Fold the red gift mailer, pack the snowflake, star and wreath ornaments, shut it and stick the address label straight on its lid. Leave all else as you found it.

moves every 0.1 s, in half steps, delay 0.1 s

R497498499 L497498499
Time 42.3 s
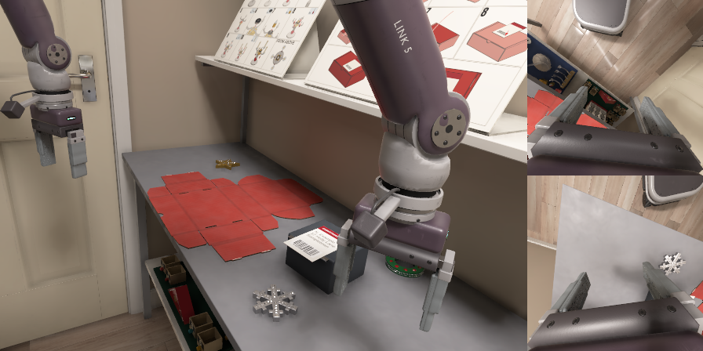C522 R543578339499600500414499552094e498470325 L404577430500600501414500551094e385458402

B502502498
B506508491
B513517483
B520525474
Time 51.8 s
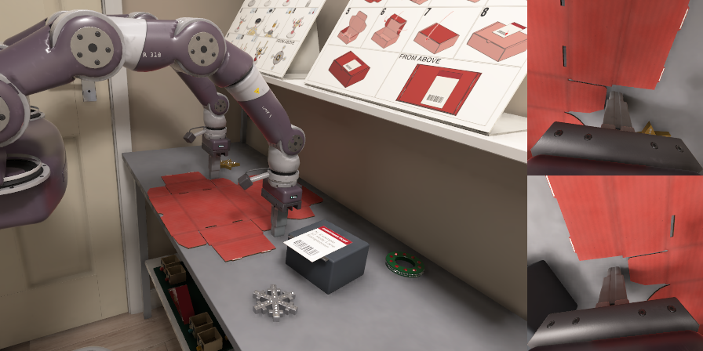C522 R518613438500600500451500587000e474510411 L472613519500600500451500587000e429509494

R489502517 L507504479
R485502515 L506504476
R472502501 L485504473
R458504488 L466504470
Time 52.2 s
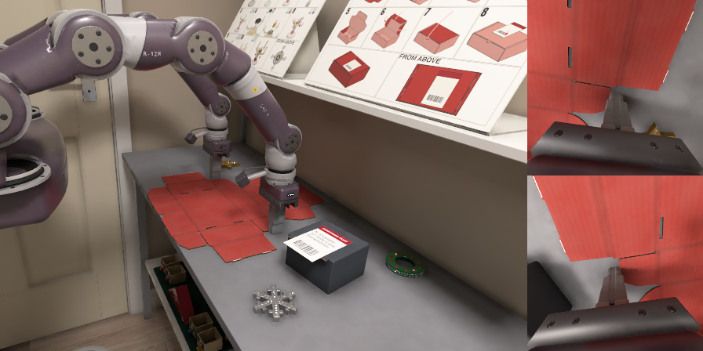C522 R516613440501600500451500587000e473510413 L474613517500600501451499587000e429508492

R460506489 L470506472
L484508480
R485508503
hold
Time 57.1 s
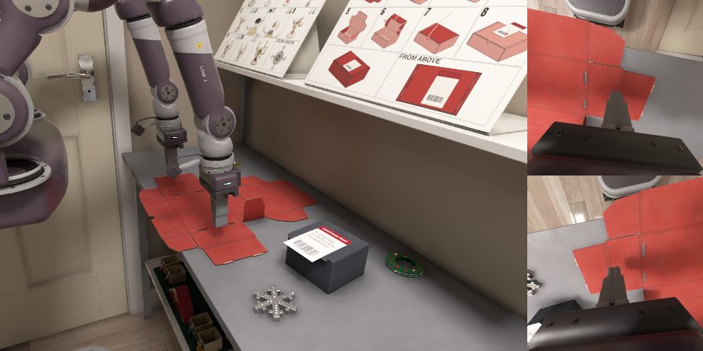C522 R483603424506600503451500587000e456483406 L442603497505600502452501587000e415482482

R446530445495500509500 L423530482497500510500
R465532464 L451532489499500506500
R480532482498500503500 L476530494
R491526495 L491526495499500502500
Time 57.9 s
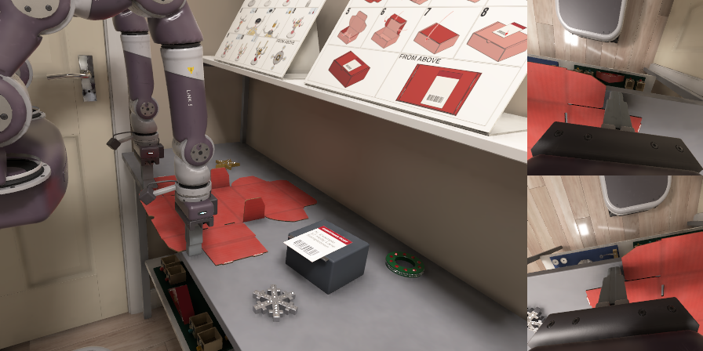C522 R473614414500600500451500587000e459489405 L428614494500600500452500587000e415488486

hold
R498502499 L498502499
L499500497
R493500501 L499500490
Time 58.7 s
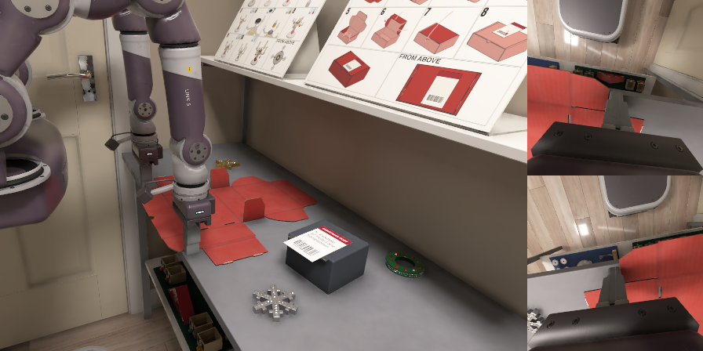C522 R471614414500600500451500587000e458489405 L428614492500600500451500587000e416488485

L499498502500500500505
hold
hold
hold
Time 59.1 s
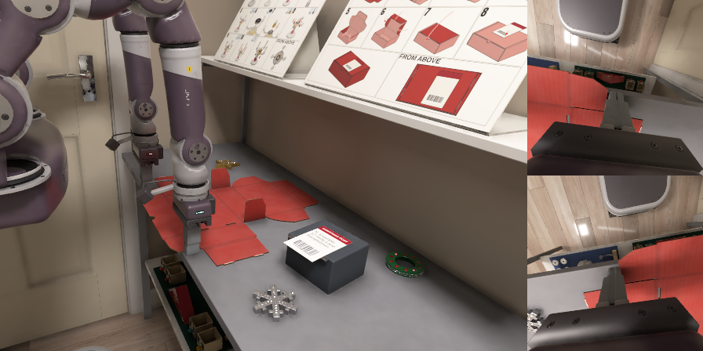C522 R472614414500600500451500587000e458489405 L428614492500600500451500587000e416488485

R498500499 L497498496
R497500498 L498500495
R494500503 L500500491
R492498507 L504498489
R493492508 L502492492
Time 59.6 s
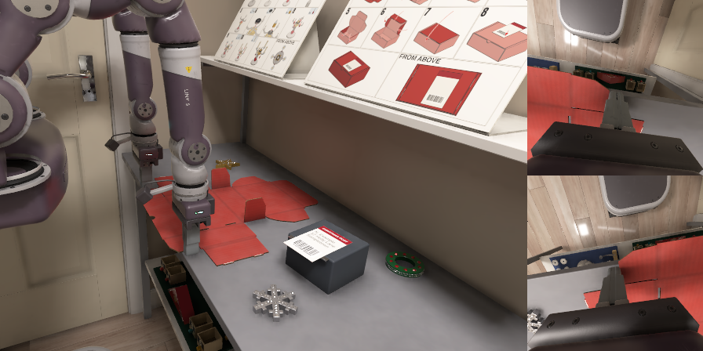C522 R471614414500600500452500587000e458489405 L428614491500600500451500587000e416488484

R494482506 L502482492
R495476509 L503476490
R494474510 L504474489
R493474512 L505474487
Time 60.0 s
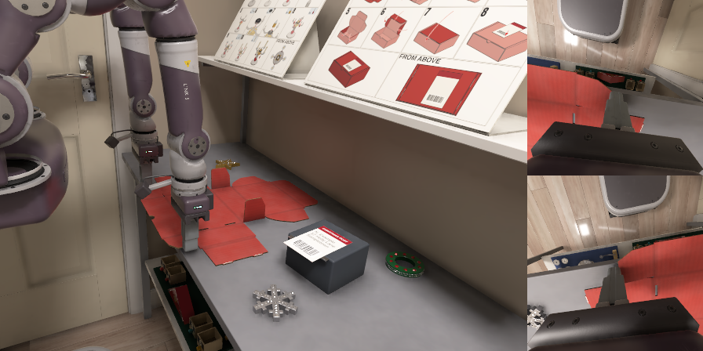C522 R471611415500600499452501587000e456486405 L428611490500600501451499587000e415485483

R493478512 L506480490
R501504498 L499504502
R508530486 L492528514
R506536490 L494536510
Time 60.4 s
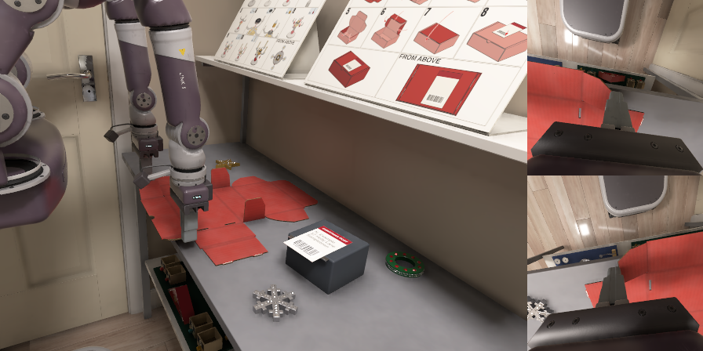C522 R470609415500600500452501587000e456486404 L428609490500600501451499587000e414485483

R498526499 L498526499
R494510506 L499510490
R492494510 L503494490
R491480511 L506482490
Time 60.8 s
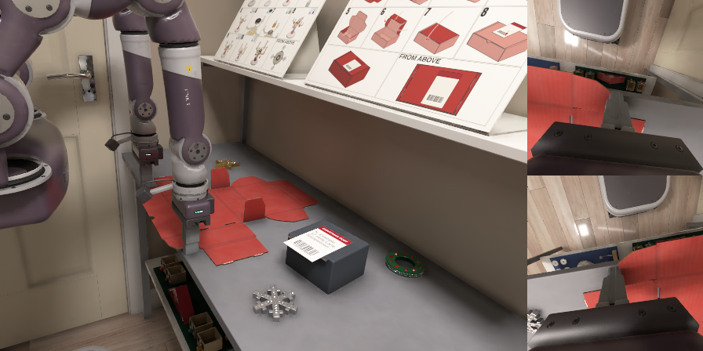C522 R471613414500600500452500588000e458489405 L428614491500600500451500587000e416488484

R492472514 L508472486
R489468519 L509468480
R486468524 L512468475
R483472530 L515472469
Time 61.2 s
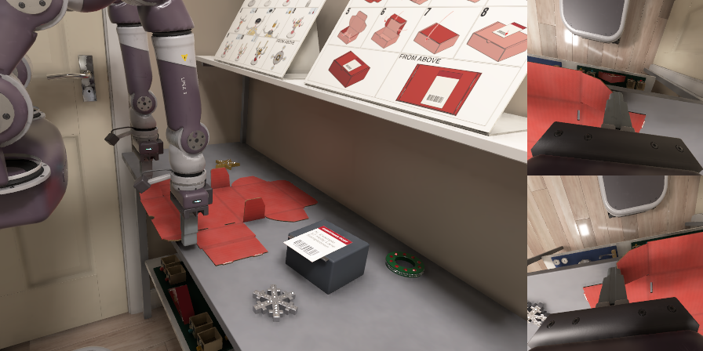C522 R469607417500600499452501588000e453483406 L429607488500600501451499587000e413482479

R481476535 L518476464
R479486538 L520486461
R478492540 L522492460
R479494538505500503500 L521494462493500496500
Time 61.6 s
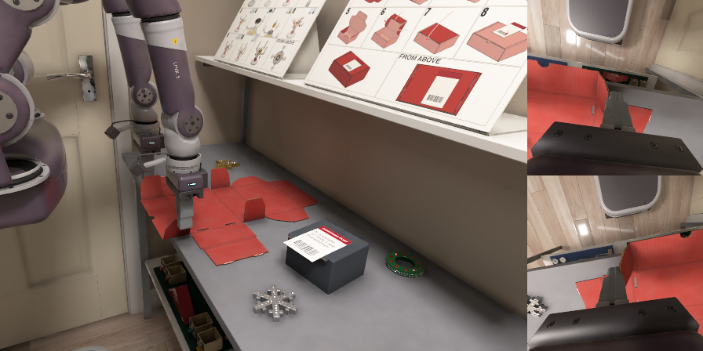C522 R466603424500600499452501587000e448480409 L433603481500600501451499587000e414479473

R478498536512500507500 L519500462488500493500
R479506534517500510500 L517508466484500491500
R480514532519498511500 L517514466481500489500
R482522529523498513500 L516520468477500487500
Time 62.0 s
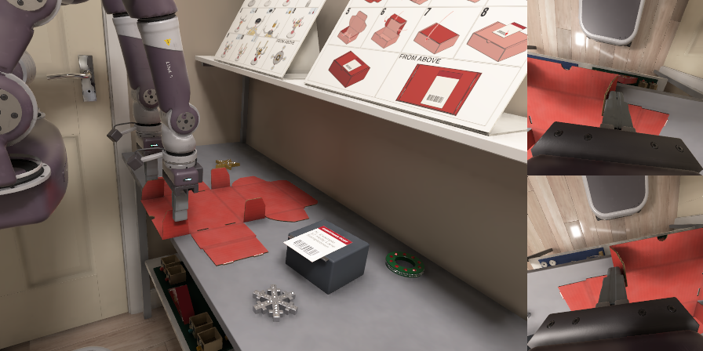C522 R461604432495600508452491587000e447482410 L437604474504600492451509587000e413481471

R484526525525500512500 L516526472474500485500
R488530521524500511500 L512532479476500485500
R491532516519500511500 L509532484482500488500
R493522508512500507500 L503520490
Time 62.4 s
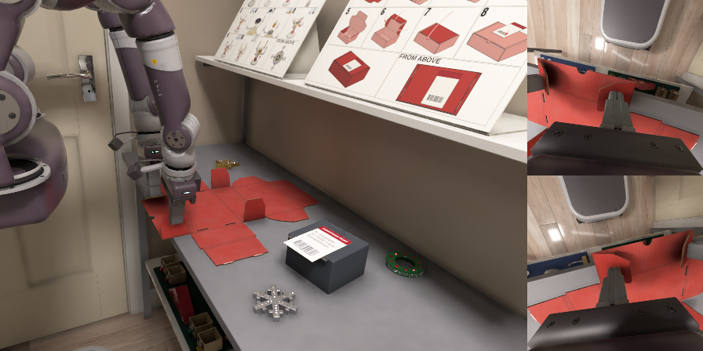C522 R458610437487596524453473584000e447492405 L441610468514596476453528584000e409491473

R498502499503500502500 L499502497
R503476490491500495500 L493476508509500505500
R508452482481500489500 L488452518519500511500
R515442469474500485500 L481442530526500515500
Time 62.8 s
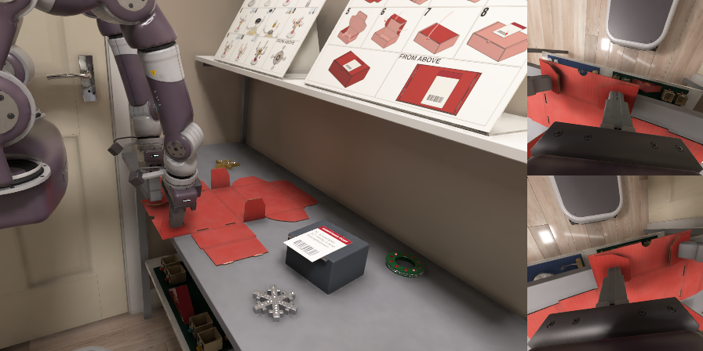C522 R459608436487597523453474584000e446487406 L440608469513597478453526584000e409486472

R524446456472500484500 L476446544528500516500
R544456442474500485500 L475456566526500515500
R563468432477500487500 L475468587521500512500
R580490430486500492500 L485492601513500510500
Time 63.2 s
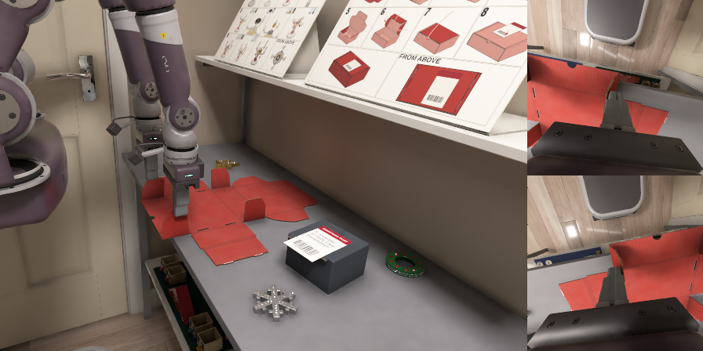C522 R466598426498600505451495587000e448476405 L436598480503600496451505587000e410475475

R591512436 L496512610
R598522440 L504520612
R598524443 L504524612
R590528449 L507530602503500499500
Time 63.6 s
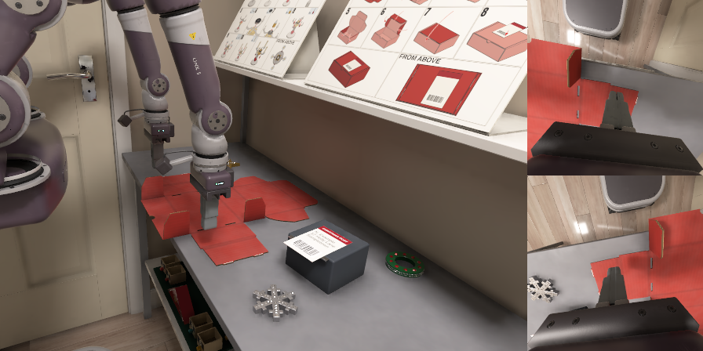C522 R483600415499600501451499587000e458480400 L435600500500600499451501587000e410479485

R581536458 L509536592
R558540473 L508540564
R536540485 L507540536
R516534493 L503534515
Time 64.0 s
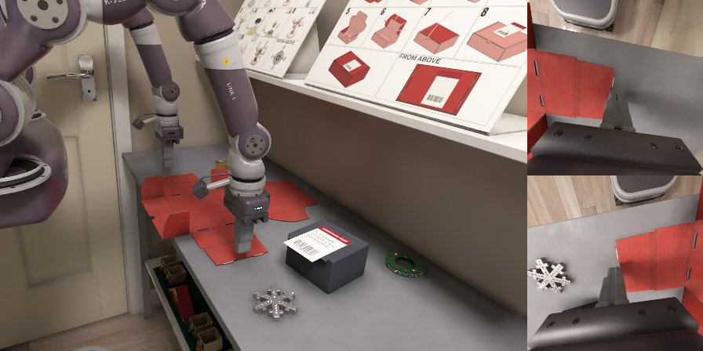C522 R500608407499600501451499587000e470491395 L437608520500600499451501587000e413491499

R504528497 L500526504
R498518499 L498518499
R498512499 L498512499
R500506500 L498506499
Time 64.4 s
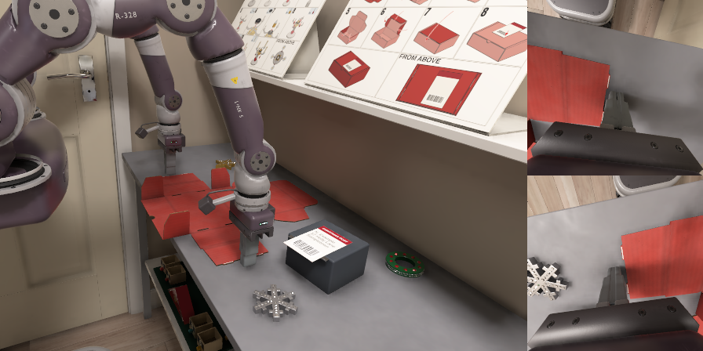C522 R501614407500600500451500587000e472495395 L438614521500600500451500587000e414494500

hold
hold
R500502500 L498502499
R499500502 L499498497
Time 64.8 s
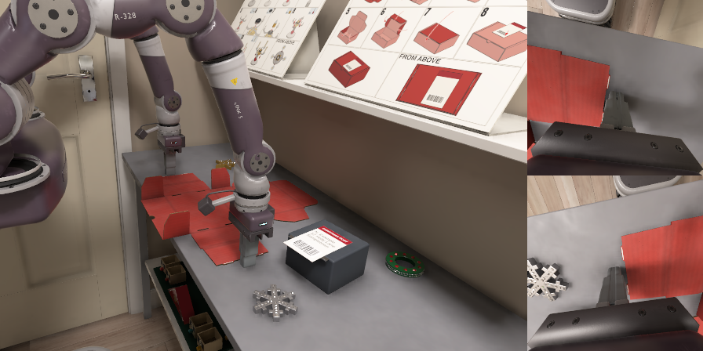C522 R501614407500600500451500587000e472495396 L438614521501600500451500587000e414494500

R497498505 L503498495
R496498511 L508498490
R495500513 L509500489
R494498510500502500500 L507498488
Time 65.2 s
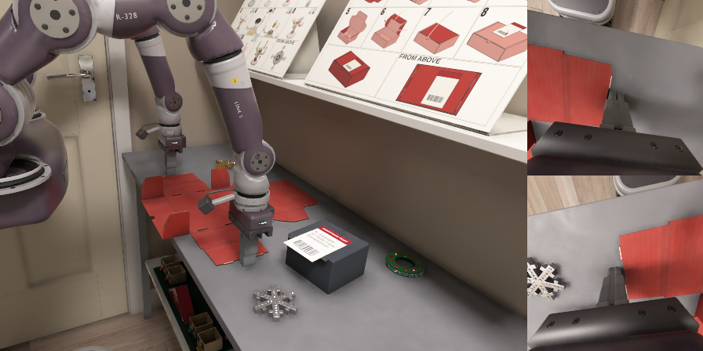C522 R501614408500600500451500587000e471495397 L439614520500600500451500587000e415494499

R494492506 L503492490
R495482504 L501482494
R494472506499504502500 L501472494497496501500
R492466507499506506500 L502466492495494504500
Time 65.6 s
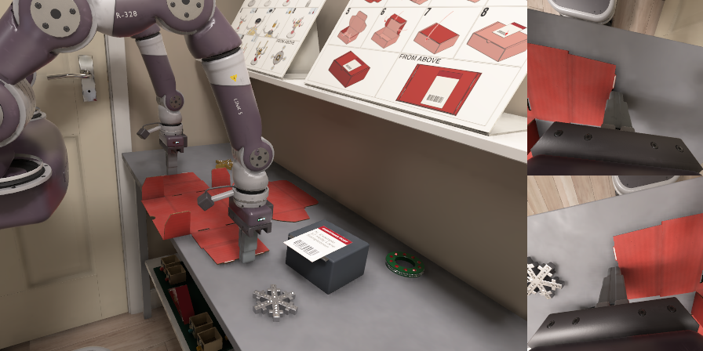C522 R501612409500600499452501588000e471493397 L439612519500600501451499587000e415493498

R492462510494506515500 L504462489490494515500
R489458512488506525500 L506458485486494524500
R489454517486504524500 L509452480487496523500
R486450522492502518500 L511450476489498517500
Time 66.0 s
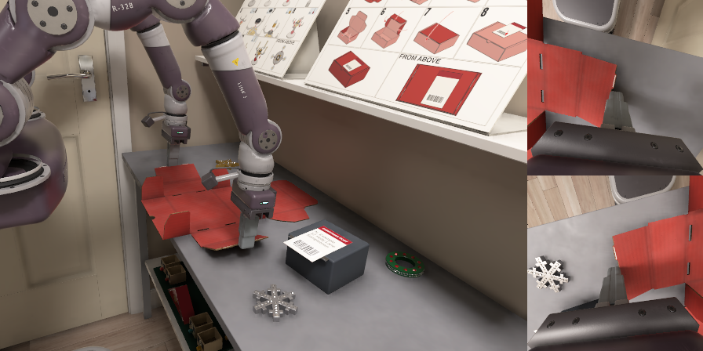C522 R499603411488599493456501590000e469490399 L441603517488599494447499585000e416489495

R481448526496500511500 L514448471492500510500
R481454526 L511454472
R495494504 L500494496
R510540478 L487538520
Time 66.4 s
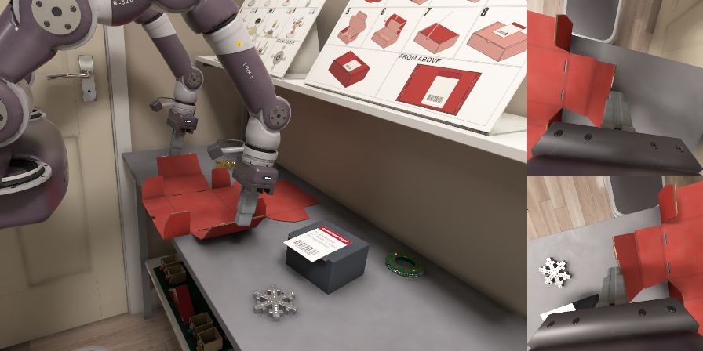C522 R497593416483598489455502589000e466487401 L443594512482598490448499585000e416486492

R516566468505500496500 L483566530501500494500
R514570471510496487500 L485570526506502485500
R513550473513494480500 L485550524511506476500
R509526475514492476500 L484524521515508474500
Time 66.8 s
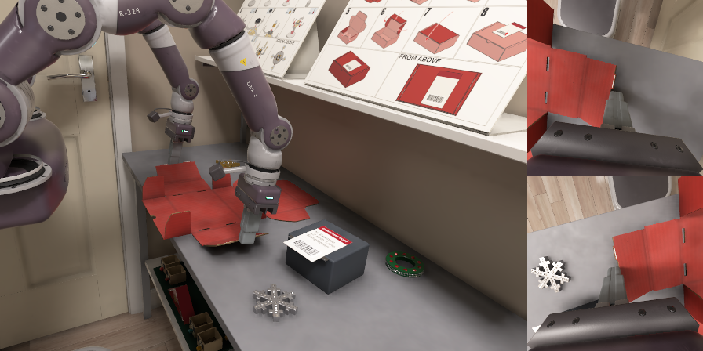C522 R500607410488599493454501589000e471493398 L440607518488599493449500586000e415492498

R505506482511494481500 L488506514510506483500
L494500506504502493500
hold
hold
